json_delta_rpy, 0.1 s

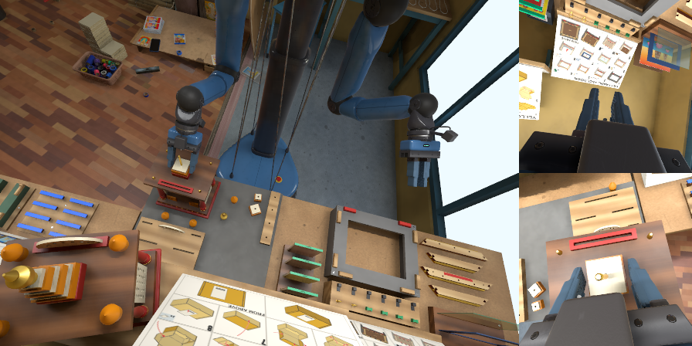R 521 -254 1037, 59 -1 -81, -3 -100 0, 63. L 450 458 1185, 84 22 -50, -25 97 0, 21. Base. Camera 887 -8 1822, -47 1 -89, -22 97 13

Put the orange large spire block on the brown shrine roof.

{"right": {"grip": 0.71}}
